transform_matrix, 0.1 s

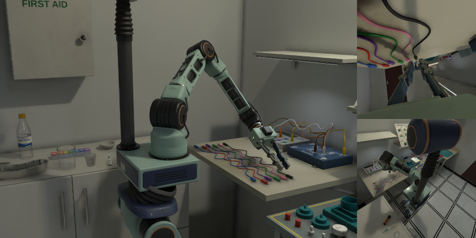R 482 -83 42, 1 -85 -53, 100 1 0, 21. Base. Camera -482 -1178 555, 41 88 -23, 91 -42 0
matrix: -0.003 1.000 0.008 0.482 0.531 0.009 -0.847 -0.083 -0.847 0.002 -0.531 0.042; gripper: 0.021
base: 0.000 0.000 0.000

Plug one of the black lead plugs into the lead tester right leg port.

matrix: 0.000 1.000 0.003 0.483 0.531 0.002 -0.847 -0.104 -0.847 0.002 -0.531 0.033
